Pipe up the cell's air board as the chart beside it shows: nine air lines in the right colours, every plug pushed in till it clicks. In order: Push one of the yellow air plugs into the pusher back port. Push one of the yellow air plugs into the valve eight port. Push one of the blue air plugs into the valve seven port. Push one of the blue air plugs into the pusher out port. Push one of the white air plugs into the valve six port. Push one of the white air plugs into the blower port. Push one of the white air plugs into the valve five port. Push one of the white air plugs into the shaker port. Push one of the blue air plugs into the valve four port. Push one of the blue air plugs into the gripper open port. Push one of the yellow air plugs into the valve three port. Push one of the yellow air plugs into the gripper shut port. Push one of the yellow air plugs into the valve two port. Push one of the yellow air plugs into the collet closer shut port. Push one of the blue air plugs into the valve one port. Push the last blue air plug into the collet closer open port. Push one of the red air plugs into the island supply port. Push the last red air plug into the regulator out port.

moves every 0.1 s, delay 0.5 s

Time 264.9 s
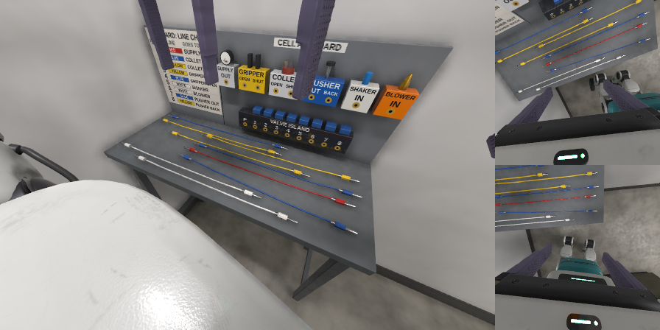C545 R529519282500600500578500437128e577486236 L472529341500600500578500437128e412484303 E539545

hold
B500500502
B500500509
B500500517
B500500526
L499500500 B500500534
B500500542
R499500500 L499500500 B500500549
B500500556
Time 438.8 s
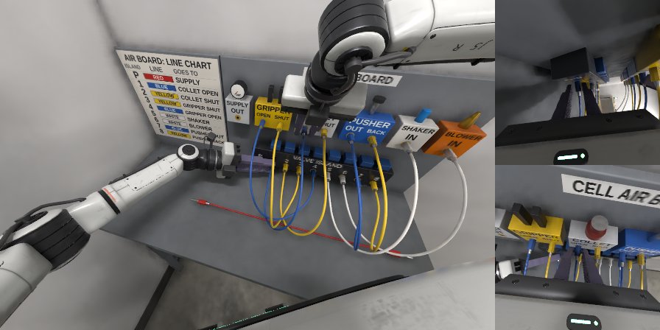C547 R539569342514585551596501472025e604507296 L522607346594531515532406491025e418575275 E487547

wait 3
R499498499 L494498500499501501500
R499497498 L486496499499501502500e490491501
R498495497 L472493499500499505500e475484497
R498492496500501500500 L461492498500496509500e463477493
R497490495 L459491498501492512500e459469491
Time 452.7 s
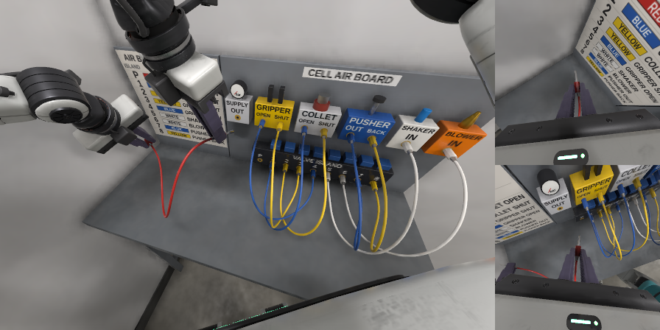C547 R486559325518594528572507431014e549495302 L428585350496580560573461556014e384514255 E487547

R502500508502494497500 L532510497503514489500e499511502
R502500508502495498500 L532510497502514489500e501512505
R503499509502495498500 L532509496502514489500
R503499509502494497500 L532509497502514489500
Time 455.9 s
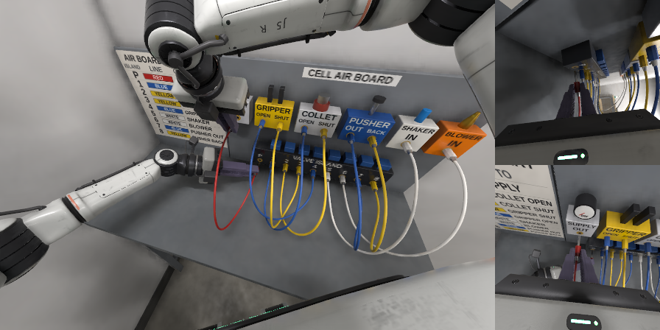C547 R491568346515585551596500472014e555500306 L509607341594532515533406490014e405572269 E487547

hold
hold
R502499507 L502500506
R504499514 L503500513
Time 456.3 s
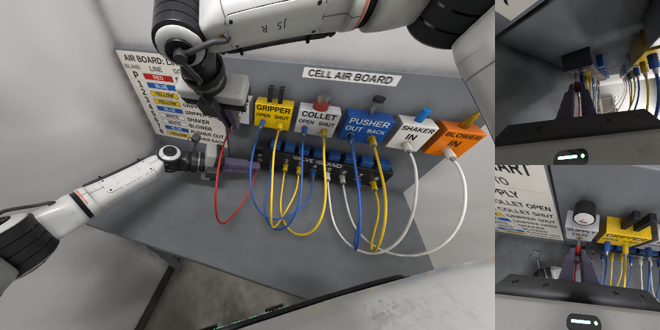C547 R492568350515585551596500472014e555501307 L510607344594531515533406490014e408572271 E487547

R505499519 L505500517
R505500519 L505500519
R506500520 L506500518
R505500518 L505500517500498499500
R504500514
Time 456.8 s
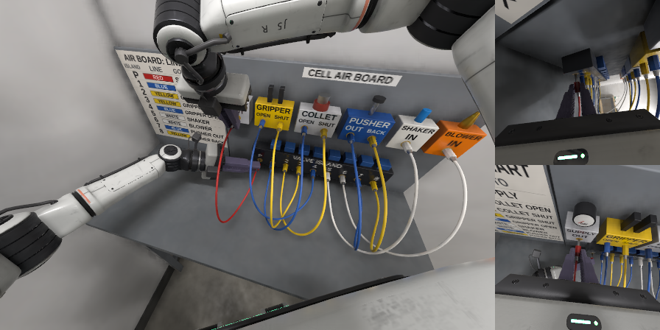C547 R492568351515585551596500472014e556501307 L511607346594531515533406490014e410572272 E487547

R503500513
R502500507 L502500506
R500500501 L500500500
R500500499 L500500499
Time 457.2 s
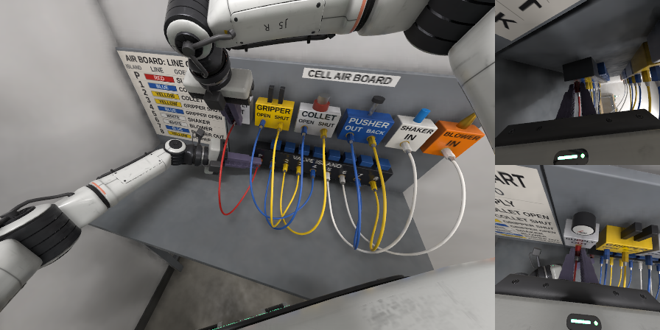C547 R493568356515586550596499472014e557503309 L512607351594532513533406490014e416572276 E487547

L500500499
hold
hold
hold
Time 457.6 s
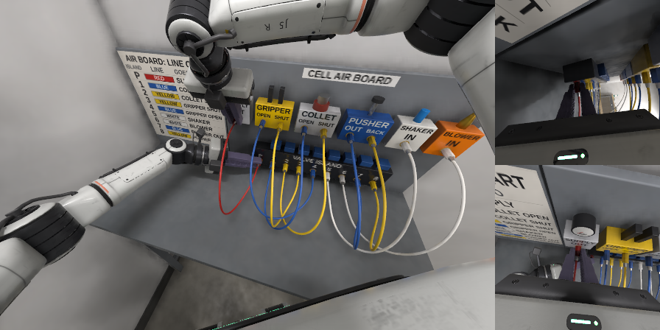C547 R493568356515585550596499472014e557503309 L512607351594531513533406490014e416572276 E487547

hold
R500499499
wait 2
R500499498500500500514 L499500499500500500514
R500499498500500500511 L499500499500500500511
hold
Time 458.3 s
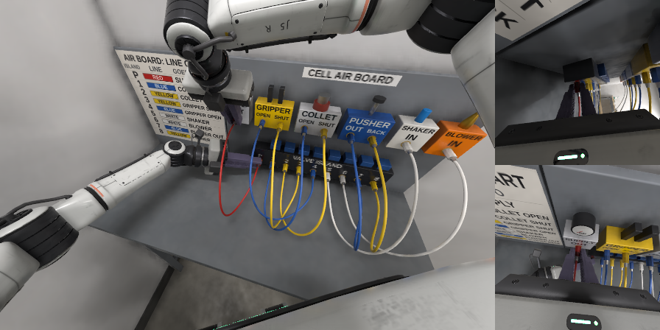C547 R493568355515585551596500472014e557502307 L512607350594531515532406491014e414572274 E487547

hold
hold
hold
R500500501
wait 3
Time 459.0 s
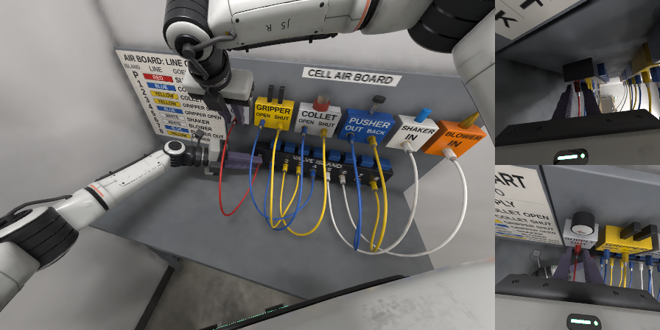C547 R493568354515585551596500472028e557502308 L512607350594531514532406491028e414572274 E487547

hold
hold
hold
hold
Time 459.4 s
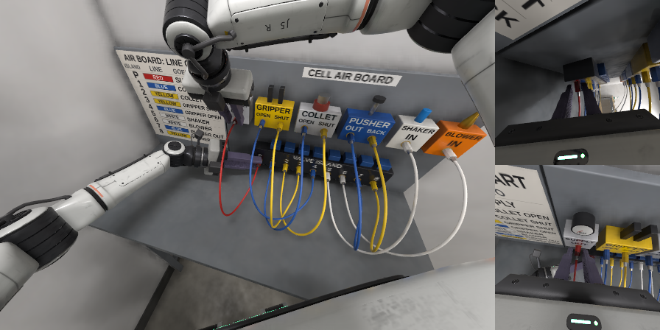C547 R493568354515585551596500472025e557502308 L512607350594531515532406491025e414572274 E487547

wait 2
R500496498 L496499500500501500500
R499490494 L489497500499502501500e496493502
R498482488 L478495501499501502500e488490500
R499476483 L468494502500500502500e482490496
R502473478499500500500 L459493503501497503500
R506474475497500501500 L454491503501495505500
R509475475496500501500e513485491 L451489501502493506500
R513477476495500501500e515486491 L451487499502493506500
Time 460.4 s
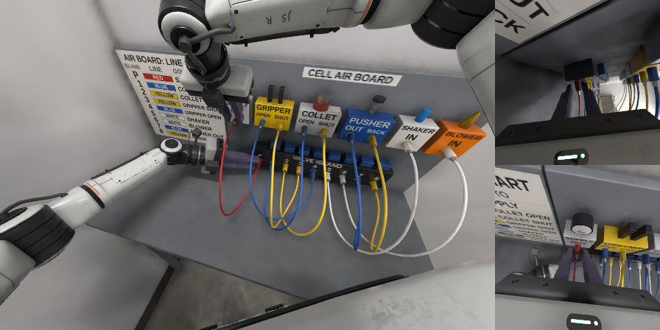C547 R493565353515585551596500472025e557501307 L509606350594532513533406491025e413571275 E487547

R514478476493500501500 L453487497502493506500
R515480478493500501500 L456488497501493505500
R512485484495500501500 L466490497501495504500
R508490489496500501500 L478493498501497503500e487488489
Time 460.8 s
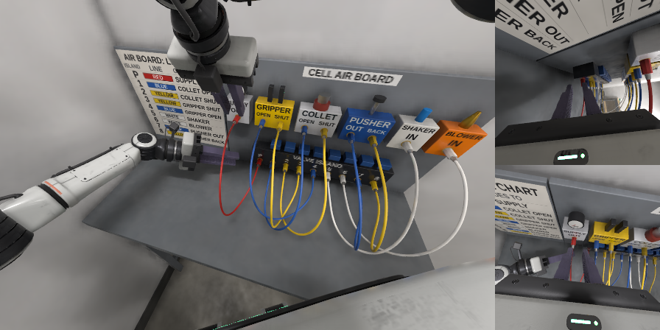C547 R494553343514586549596501473025e559495303 L490603351591537519539409492025e402566271 E487547

L490497500
R501499499 L497499500
L500500500
hold
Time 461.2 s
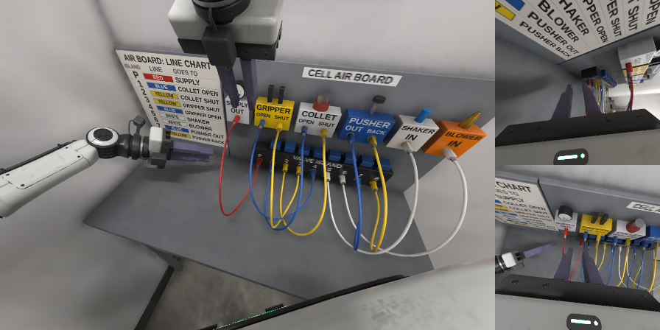C547 R500544333511590542596500473025e567490300 L470597350585544530548412494025e388559261 E487547

hold
hold
hold
hold
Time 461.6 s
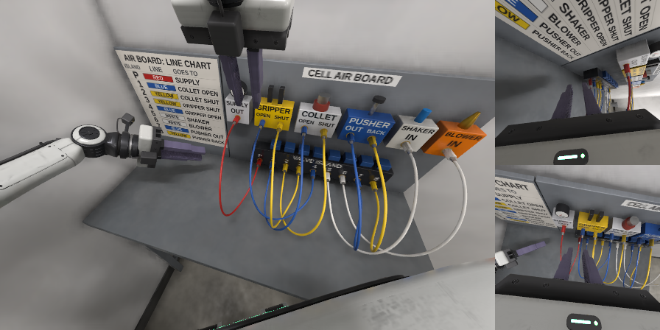C547 R502542331511591539596500473025e569490299 L466596349583546532550413494025e384556258 E487547

hold
hold
hold
hold
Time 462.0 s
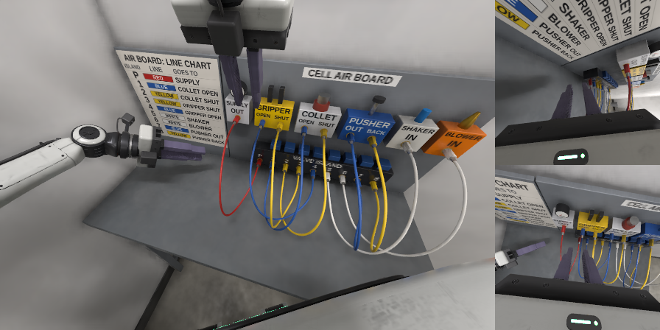C547 R502542331511591539596500473025e569490299 L466596349583546531550413494025e384556258 E487547

hold
hold
hold
hold
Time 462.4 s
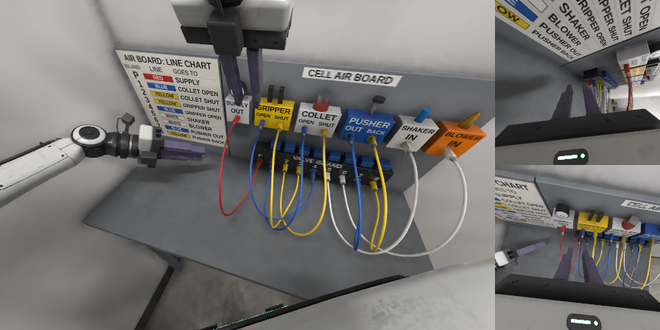C547 R502542331511591539596500473025e569490299 L466596349583546531550413494025e384556258 E487547

done
